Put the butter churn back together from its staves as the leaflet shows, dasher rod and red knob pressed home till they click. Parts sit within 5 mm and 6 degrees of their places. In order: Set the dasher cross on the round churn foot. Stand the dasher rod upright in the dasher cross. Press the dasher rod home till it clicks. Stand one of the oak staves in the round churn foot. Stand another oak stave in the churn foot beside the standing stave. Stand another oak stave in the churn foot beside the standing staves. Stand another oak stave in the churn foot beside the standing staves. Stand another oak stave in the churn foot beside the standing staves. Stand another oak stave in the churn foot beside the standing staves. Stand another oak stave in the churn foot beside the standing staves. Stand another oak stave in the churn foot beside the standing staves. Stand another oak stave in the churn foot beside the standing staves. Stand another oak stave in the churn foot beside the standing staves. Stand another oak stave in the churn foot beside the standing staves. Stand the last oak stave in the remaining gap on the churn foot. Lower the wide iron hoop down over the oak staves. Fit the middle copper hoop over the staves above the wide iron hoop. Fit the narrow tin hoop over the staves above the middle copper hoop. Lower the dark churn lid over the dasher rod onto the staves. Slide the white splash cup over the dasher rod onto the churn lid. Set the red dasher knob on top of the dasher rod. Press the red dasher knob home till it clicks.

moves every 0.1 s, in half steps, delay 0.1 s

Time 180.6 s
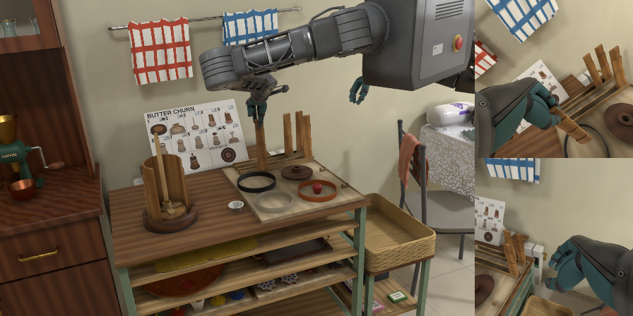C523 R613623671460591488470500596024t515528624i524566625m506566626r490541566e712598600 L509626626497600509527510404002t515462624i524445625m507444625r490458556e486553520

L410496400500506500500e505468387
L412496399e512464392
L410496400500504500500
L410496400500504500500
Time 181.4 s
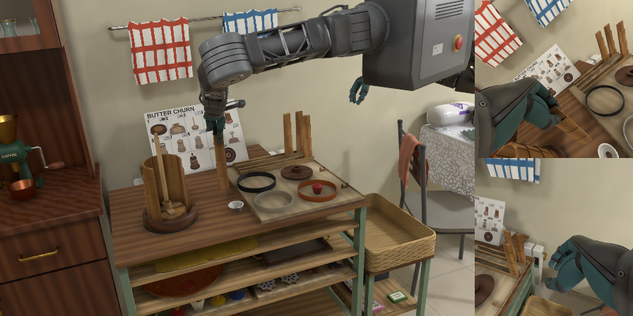C523 R613623671460591488470500596024t515528624i524566625m506566626r490541566e712598600 L473625586497599510520511403002t515462624i524445625m507444625r490458556e491541479

L423498414500504500500
L422500412500504500500
L418500407501506502500
L414504402
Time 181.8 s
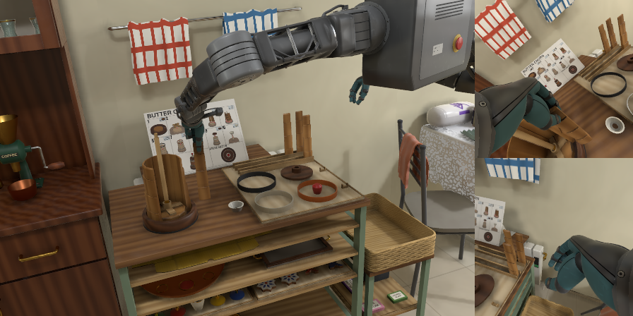C523 R613623671460591488470500596024t515528624i524566625m506566626r490541566e712598600 L460624571498599511517511402002t515463624i524445625m507444625r490458556e497540469

L413506401500506500500
L418510407498506501500
L426510421
L441512450501504502500
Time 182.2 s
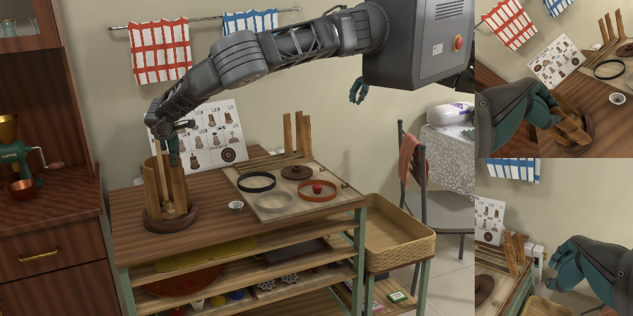C523 R613623671460591488471500596024t515528624i524566625m506566626r490541566e712598600 L442625552498599511513511402002t515462624i524445625m507444625r490458556e499539466

L453512483
L468512516
L480512539e472504541
L491508539t503482493m499510495r500499500
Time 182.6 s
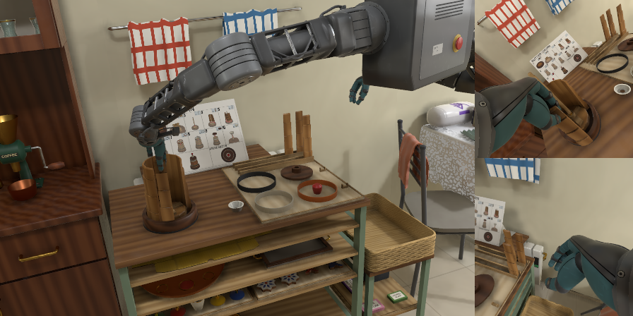C523 R613623671460591488471500596024t515528624i524566625m506566626r490541566e712598600 L432628548498599512511512401002t515462624i524445625m507444625r490458556e496541471

L494502522
L500502504498500501500
R500500500
hold
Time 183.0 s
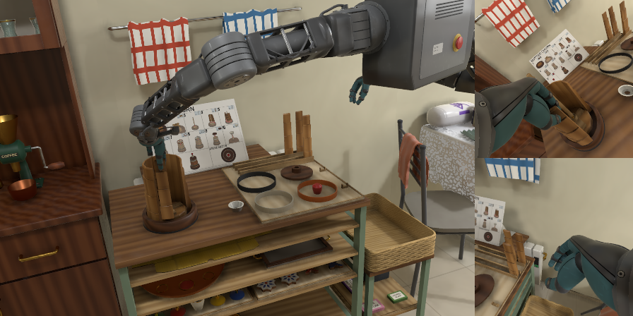C523 R613623671460591488470500596024t515528624i524566625m506566626r490541566e712598600 L431629552498599512511512401002t516463624i524445626m507444625r490457556e493541475

L500500500
hold
hold
hold
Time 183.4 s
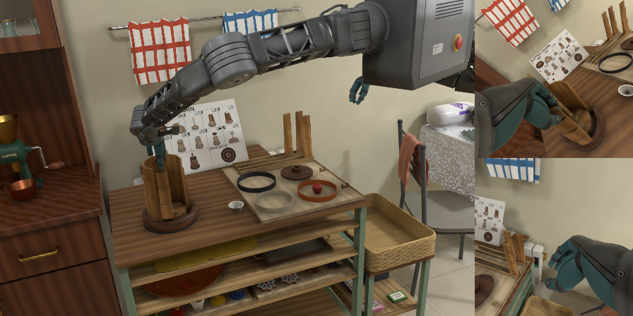C523 R613623671460591488471500596024t515528624i524566625m506566626r490541566e712598600 L431629552497599511511512401002t516463624i524445626m507444625r490457556e493541475

L498500501500502500500
L495502504
L492504506499502498500
L492506506499502498500
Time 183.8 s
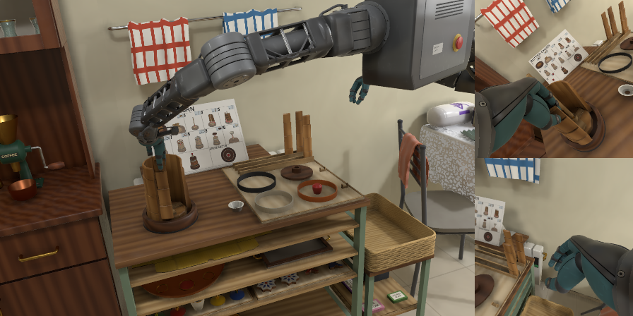C523 R613623671460591488471500596024t515528624i524566625m506566626r490541566e712598600 L430630553498599511510512401002t516463624i524445626m507444625r490457556e493541476

L492506508499504498500
L492506508
L493506510498504501500
L493506510498504501500
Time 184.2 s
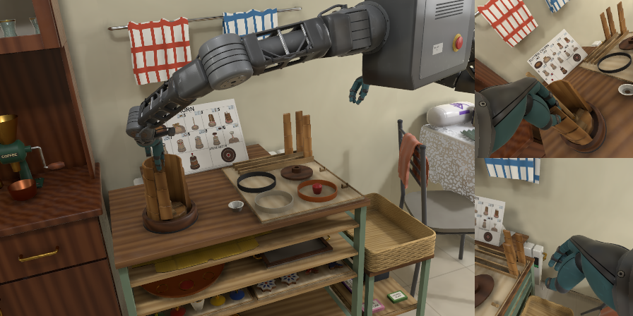C523 R613623671460591488471500596024t515528624i524566625m506566626r490541566e712598600 L429631554499599511508511401002t516463624i524445626m507444625r490457556e491542479

L495506509500506500500
L496508506
L498510505500504500500
L497510503
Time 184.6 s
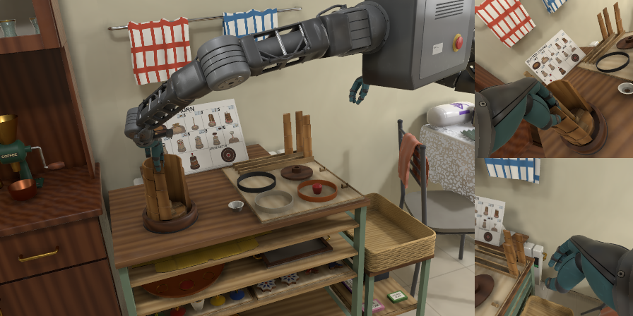C523 R613623671460591488471500596024t515528624i524566625m506566626r490541566e712598600 L428633556499599511505511401002t516463624i524445626m507444625r490457556e490543483

L499510503e498510505
L501512502498502501500e501514502
L501512502e498512505
L499512503e497510508
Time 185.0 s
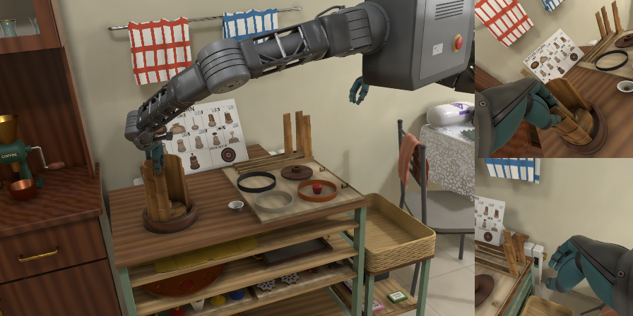C523 R613623671460591488471500596024t515528624i524566625m506566626r490541566e712598600 L428635556499599510503510401002t516463624i524445626m507444625r490457556e490545484

L499510503500502500500e497510508
L498512501497502499500e501512506
L499510503e499512507
L500510504e497510508
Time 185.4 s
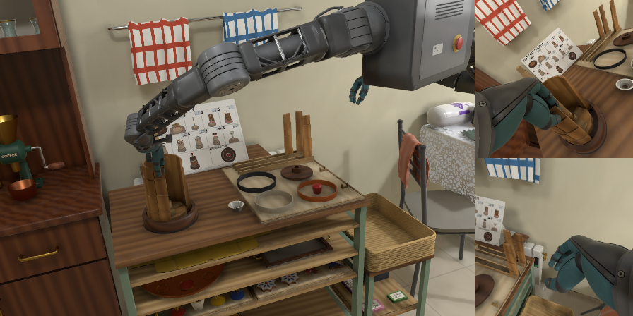C523 R613623671460591488471500596024t515528624i524566625m506566626r490541566e712598600 L427637556499600509502509400002t516463624i524445626m507444625r490457556e489547485

L499512503500502500500e501510506
L498512501498502501500e499512507
L498508501
L500500500500500500500
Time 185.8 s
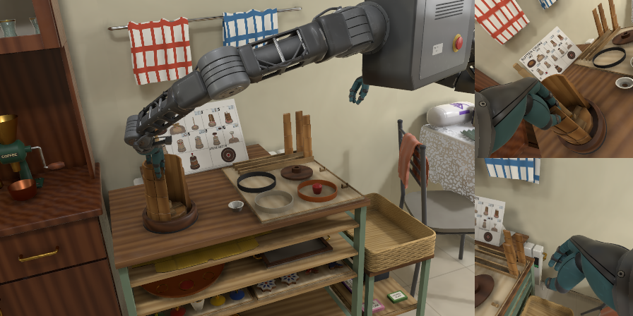C523 R613623671460591488471500596024t515528624i524566625m506566626r490541566e712598600 L427639557499600508501508400002t516463624i524445626m507445625r490457556e489549487

hold
hold
hold
hold
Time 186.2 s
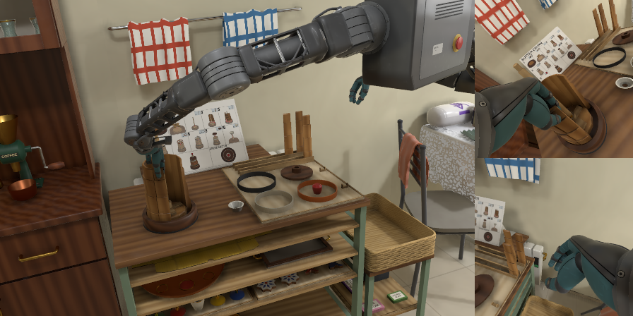C523 R613623671460591488471500596024t515528624i524566625m506566626r490541566e712598600 L427639557499600509502509400002t516463624i524445626m507445625r490457556e489550487

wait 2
Lt502484495i498508497m499508496
L502500499t501493498i499503499m499504499
Lt500501500i500499500m500499500
L500500500t500503500i500497500m500497500
Lt500504500i500496500m501495500
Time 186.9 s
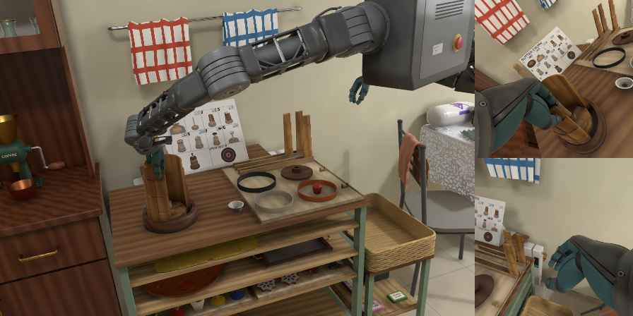C523 R613623671460591488471500596024t515528624i524566625m506566626r490541566e712598600 L427639557499600509502509400005t516464624i524444626m507443626r490457556e489549486

Lt500509500i500489500m500490500r500502504
Lt500507500i500491500m500493500r500501505
Lt500504500i500495500r500501505
Lr500501505
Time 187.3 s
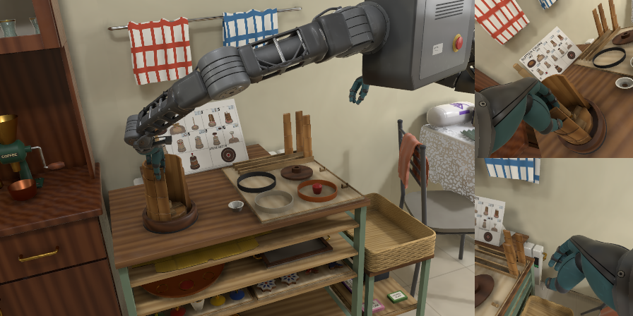C523 R613623671460591488471500596024t515528624i524566625m506566626r490541566e712598600 L427639557499600509502509400021t515472624i524435626m507435625r490458559e489549487

L500488500r500501505
L500466500r500501504
L499446494
L500438480
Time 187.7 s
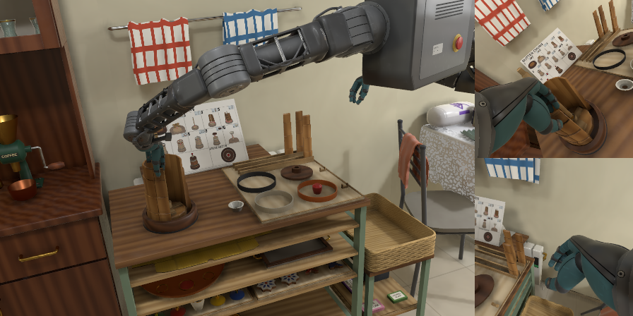C523 R613623671460591488471500596024t515528624i524566625m506566626r490541566e712598600 L427634557499600508502508400023t515473624i524434626m507434625r490460565e490548485

L507438477
R500500500 L517440488
L529438516501498497500
L545436548501496497500
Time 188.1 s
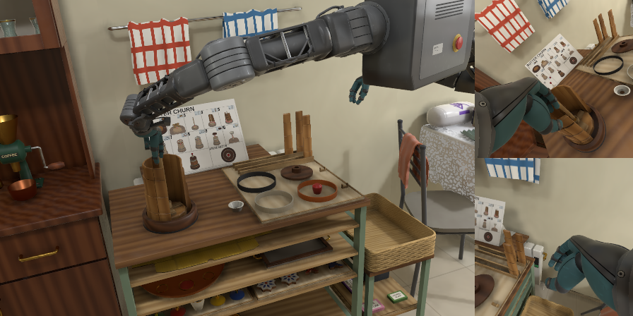C523 R613623671460591488470500596024t515528624i524566625m506566626r490541566e712598600 L429622554499600508502508400023t515473624i524434626m507434625r490460566e492543478

L561438574502494499500
L572452591500494500500
L580470598
L584492603499496498500
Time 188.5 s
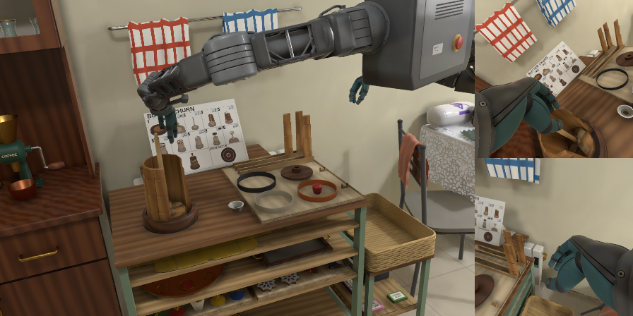C523 R613623671460591488471500596024t515528624i524566625m506566626r490541566e712598600 L442611568499600508506508400023t515473624i524434626m507434625r490460566e494540473

L585504605502494499500e481500532
L587512604502492499500e478502545
L586512602502494499500e477504552
L586516602499494498500e474504561
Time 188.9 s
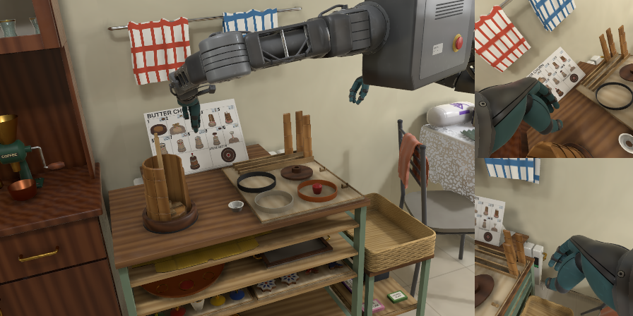C523 R613623671460591488471500596024t515528624i524566625m506566626r490541566e712598600 L457611587498600508509508401023t515473624i524434626m507434625r490460566e491540480

L584516603499494498500
L584514603500494500500
L585516600502494499500
L585516600502494499500
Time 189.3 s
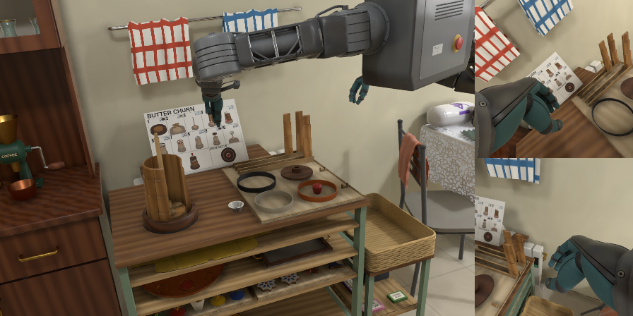C523 R613623671460591488471500596024t515528624i524566625m506566626r490541566e712598600 L477615609498600507514508401023t515473624i524434626m507434625r490460566e486541494

L586516602500494500500
L584514603500494500500e496522606
L586514602500492500500e503522608
L584514601500492500500e512528608
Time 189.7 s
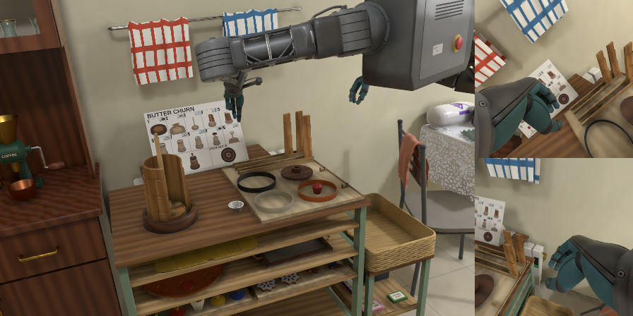C523 R613623671460591488471500596024t515528624i524566625m506566626r490541566e712598600 L494618630499600508518508402023t515473624i524434626m507434625r490460566e484546514

L586514602500494500500e521532609
L585516600500494500500e531526615
L584514601501494502500
L584514601501494502500
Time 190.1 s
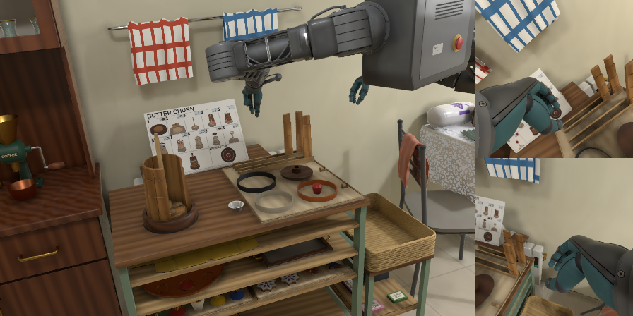C523 R613623671460591488471500596024t515528624i524566625m506566626r490541566e712598600 L511621650498600507523507403023t515473624i524434626m507434625r490460566e488552536

L585514600500494500500e559522610
L586514602500494500500e571522607
L583512599502494499500e577518602
L578512594503494501500e584518592
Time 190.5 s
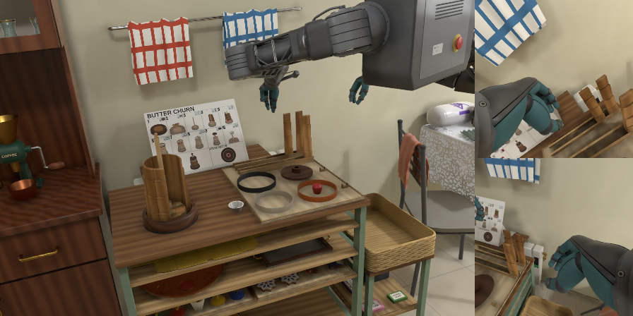C523 R613623671460591488471500596024t515528624i524566625m506566626r490541566e712598600 L528624671498600507527507404023t515473624i524434626m507434625r490460566e500556559

L566510580501494502500e580512578
L553508562e569510557
L532506538e544502535
L514504518503498501500
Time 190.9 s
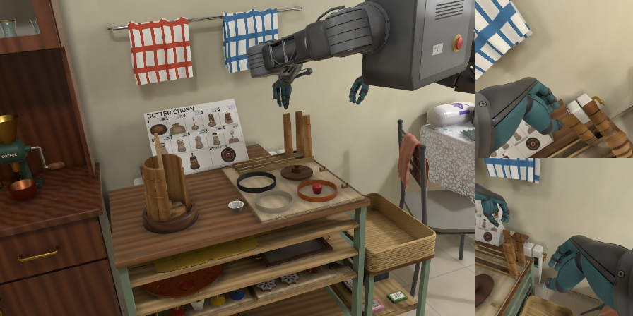C523 R613623671460591488471500596024t515528624i524566625m506566626r490541566e712598600 L541626685498600506531507405023t515473624i524434626m507434625r490460566e517559575

hold
hold
hold
hold
L502522499500498500500
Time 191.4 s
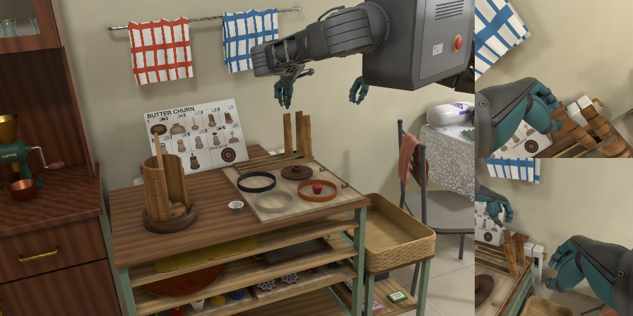C523 R613623671460591488471500596024t515528624i524566625m506566626r490541566e712598600 L542626687497600508531508405023t515473624i524434626m507434625r490460566e519559577

L502544499500496500500
L504556498500496500500
L502552499
L500542500
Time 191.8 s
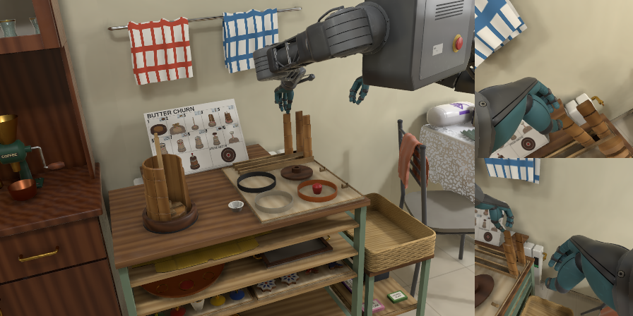C523 R613623671460591488471500596024t515528624i524566625m506566626r490541566e712598600 L543633687497600507533508406023t515473624i524434626m507434625r490460566e522563577

L499534498
L500518500
hold
hold
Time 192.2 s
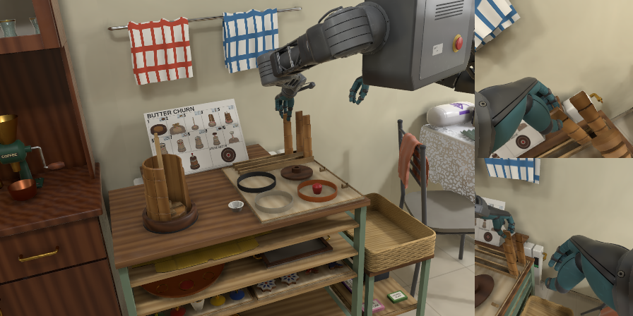C523 R613623671460591488471500596024t515528624i524566625m506566626r490541566e712598600 L543640686497600508534508406023t515473624i524434626m507434625r490460566e524566577

hold
Lt500495500i500506500m499505500
hold
Lt500495500i500507500m500505500
Lt499495500i500507500m500505500
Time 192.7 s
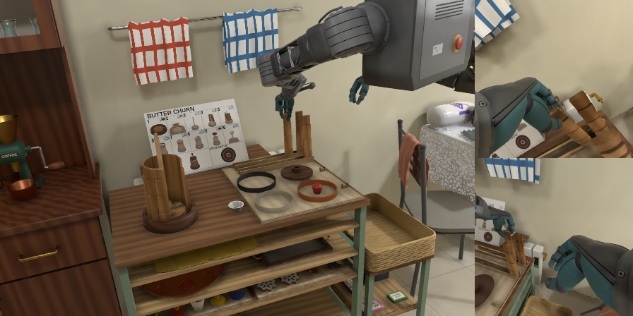C523 R613623671460591488471500596024t515528624i524566625m506566626r490541566e712598600 L543640687497600508533508406015t516469625i524439626m506438626r490460566e525566577

Lt499495500i500507500m500505500
Lt500495500i499507500m500506500
Lt500500499i499502499m500506500
Lt501495498i499504498m500502498
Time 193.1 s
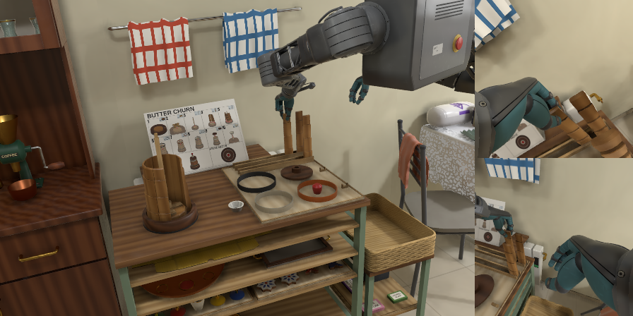C523 R613623671460591488471500596024t515528624i524566625m506566626r490541566e712598600 L543640687497600508533508406005t515465625i524445627m506444626r490460566e524566577

Lt501487496i498507497m500503497r500500498
Lt503478493i499506497m499505496r500500497
L500486500t503477492i499507497m499506497r500500497
L500462500i498507496r500500497
